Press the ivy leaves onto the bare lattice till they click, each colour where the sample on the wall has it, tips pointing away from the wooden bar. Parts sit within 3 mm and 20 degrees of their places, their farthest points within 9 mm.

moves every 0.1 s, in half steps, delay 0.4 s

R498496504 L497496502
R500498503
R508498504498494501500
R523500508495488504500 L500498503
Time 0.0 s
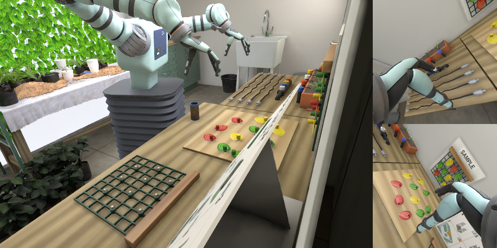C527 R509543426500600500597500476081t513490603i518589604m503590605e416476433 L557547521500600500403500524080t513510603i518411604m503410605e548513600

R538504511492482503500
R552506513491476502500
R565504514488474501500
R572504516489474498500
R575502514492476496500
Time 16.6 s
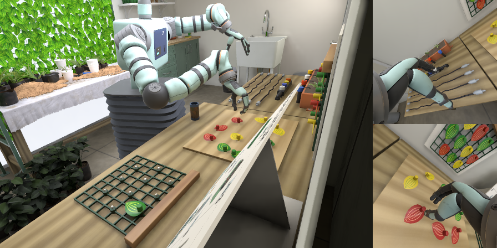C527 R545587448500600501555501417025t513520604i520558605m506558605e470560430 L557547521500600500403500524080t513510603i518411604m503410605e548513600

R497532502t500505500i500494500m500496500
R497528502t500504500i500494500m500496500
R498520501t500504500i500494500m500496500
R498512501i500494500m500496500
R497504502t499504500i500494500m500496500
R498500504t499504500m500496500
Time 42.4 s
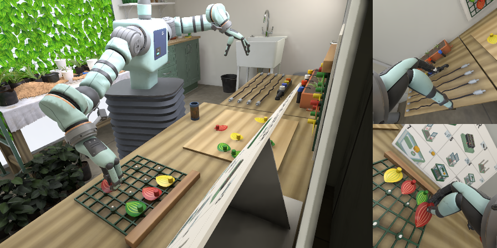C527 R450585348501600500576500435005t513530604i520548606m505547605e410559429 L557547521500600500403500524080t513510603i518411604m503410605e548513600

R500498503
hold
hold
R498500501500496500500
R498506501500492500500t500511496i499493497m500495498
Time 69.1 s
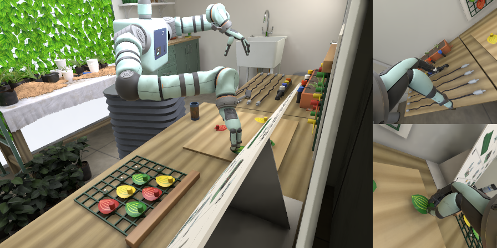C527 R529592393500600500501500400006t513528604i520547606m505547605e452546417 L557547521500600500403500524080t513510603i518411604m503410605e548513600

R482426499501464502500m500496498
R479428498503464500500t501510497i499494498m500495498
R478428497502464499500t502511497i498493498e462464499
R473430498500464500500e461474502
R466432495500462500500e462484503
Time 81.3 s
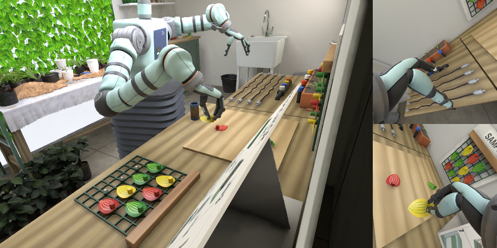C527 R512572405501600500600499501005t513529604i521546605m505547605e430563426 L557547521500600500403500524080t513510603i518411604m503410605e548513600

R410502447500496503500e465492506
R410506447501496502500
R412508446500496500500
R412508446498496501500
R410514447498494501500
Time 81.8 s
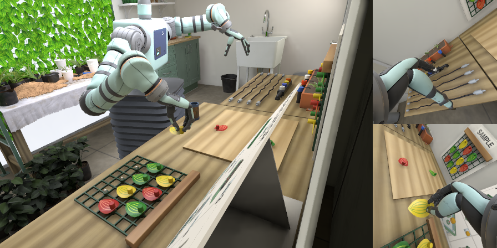C527 R489573390501600500600499506005t513529604i521546605m505547605e417562428 L557547521500600500403500524080t513510603i518411604m503410605e548513600

R410518450498494501500e492490499
R411522452500496503500e498488494
R414526452500496503500
R419532456498496501500
R430538463498496501500
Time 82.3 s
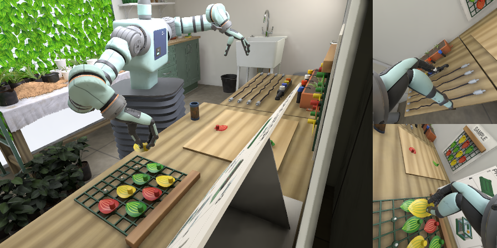C527 R464576375501600500599499511005t513529604i521546605m505547605e410558429 L557547521500600500403500524080t513510603i518411604m503410605e548513600

R447540472500494503500
R464540482500494503500
R478532491498496501500t500512496i498493498
R490520500498496501500
R495508504
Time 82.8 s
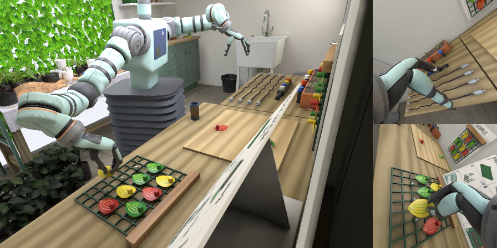C527 R444585363501600500599499516005t513529604i521546605m505547605e410555427 L557547521500600500403500524080t513510603i518411604m503410605e548513600

hold
R500498503500500500500
hold
hold
R500500503499500496500
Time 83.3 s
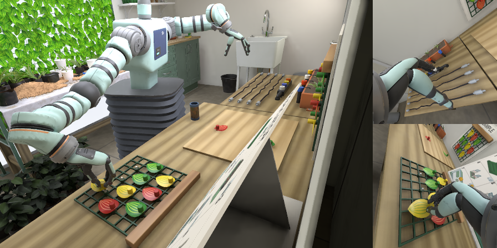C527 R440592361500600500598500519005t513529604i520546606m505547605e413554425 L557547521500600500403500524080t513510603i518411604m503410605e548513600

R500506503497500492500
R498508501
R498508501
hold
hold
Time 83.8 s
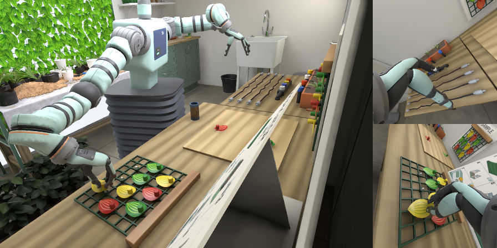C527 R440593361502600500598498520005t513529604i520546606m505547605e413554425 L557547521500600500403500524080t513510603i518411604m503410605e548513600

hold
R498498501
R497494502
R498490504
R500490503t500510497i498494497m500496498
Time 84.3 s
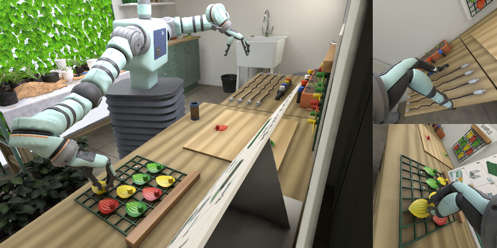C527 R440594361504600498598497520004t513529604i520546606m505547605e414555425 L557547521500600500403500524080t513510603i518411604m503410605e548513600

R500492503t500508498i498495498
hold
Ri499495498
Rt501509497m500496499
hold
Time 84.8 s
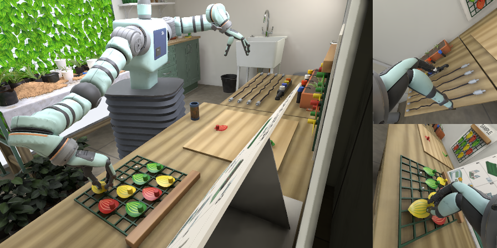C527 R440593360504600499598497519005t513529604i520546606m506547605e413555426 L557547521500600500403500524080t513510603i518411604m503410605e548513600

R500496503501504502500
R498500504500506503500
R498504504
R498506504
R500504503
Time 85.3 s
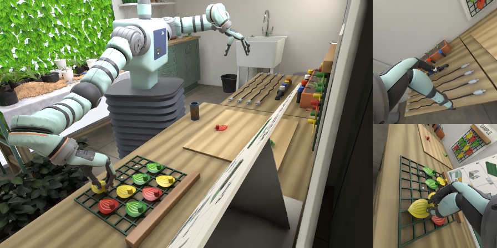C527 R440593360503600499598497519005t513529604i520546605m506547606e413555426 L557547521500600500403500524080t513510603i518411604m503410605e548513600

hold
hold
R500500503
R500504503
R500510503
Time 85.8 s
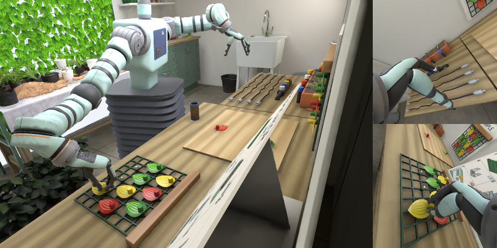C527 R440595361502600499599498517005t513528604i520546605m506547606e413556426 L557547521500600500403500524080t513510603i518411604m503410605e548513600

R500516503t501511497m499496498
R498516501t502512496i498495498m499496498
Rt501513496i499495498m499494497
hold
hold
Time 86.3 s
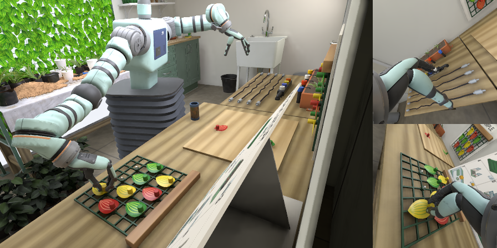C527 R440596361502600498599498517005t513528604i520545605m506546606e413556426 L557547521500600500403500524080t513510603i518411604m503410605e548513600

R498508501t501510497i499497499m500496498
R498502501t500503499i499499499m500499499
R498498501t500499500i500501500m500501500
R498492501t500499500i500501500m500502500
R500486503t500498500i500502500m500502500
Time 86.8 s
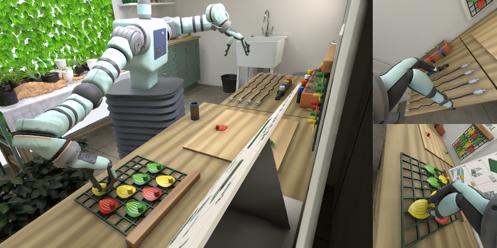C527 R440596361502600498599498517005t512528604i520544605m505546605e414556426 L557547521500600500403500524080t513510603i518411604m503410605e548513599

R501478504t500498500i500502500m500502500
R504462505500506500500t500494500i500507500m500507500e496498501
R510446507500512500500t500491500i500511500m500510500
R529436516500516500500t500495500m500509500
R551432522500520500500t500499500
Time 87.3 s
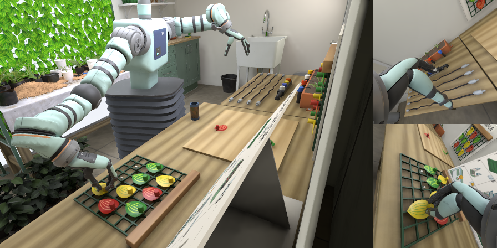C527 R440594361502600499599498517010t513525604i520547605m506548605e413556426 L557547521500600500403500524080t513510603i518411604m503410605e548513600

R568440527502520499500
R578450531502520499500
R584458532502520499500e513510500
R587464532502522499500e520512497
R588470534502522499500e524508495
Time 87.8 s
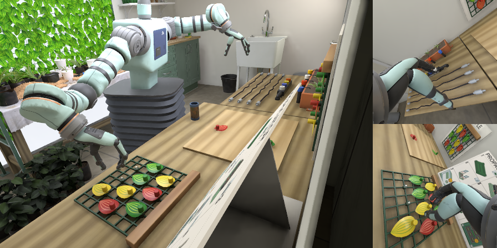C527 R449579364501600498600499503026t513519604i520558605m506558605e409556428 L557547521500600500403500524080t513510603i518411604m503410605e548513600

R589476536502520499500
R591478534499520498500
R591482534499520498500
R594484535500520497500e542498483
R592488533502522499500e548498484
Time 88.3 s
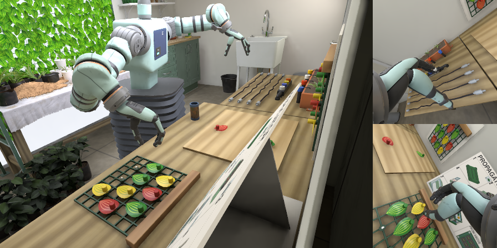C527 R473570372500600499598500483026t513520604i520558605m506558605e412557428 L557547521500600500403500524080t513510603i518411604m503410605e548513600

R592490533502522499500e552494483
R592492536499520498500e555492484
R592496536499520498500e561492484
R591498534499520498500e570492487
R592500533500522497500e575496494
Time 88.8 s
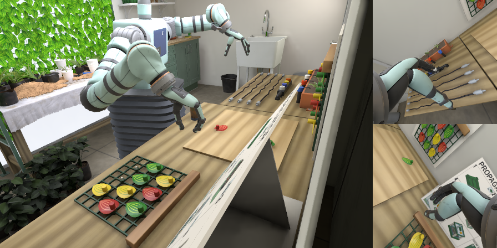C527 R499567381500600500593500463026t513520604i520558605m506558605e421556424 L557547521500600500403500524080t513510603i518411604m503410605e548513600

R592504533500522497500e583498498
R591510534500520500500e586504505
R591514534500520500500
R590520533499520498500
R587528532499520498500
